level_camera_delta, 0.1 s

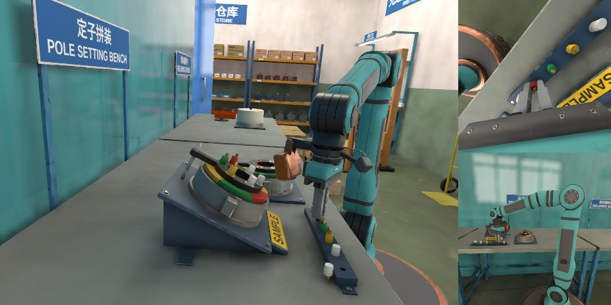R 222 282 646, 0 100 0, -60 0 -80, 13. Base. Camera 321, 1 23 97, 100 -6 0

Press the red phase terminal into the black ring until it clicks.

R493467516500500500487 B500500500
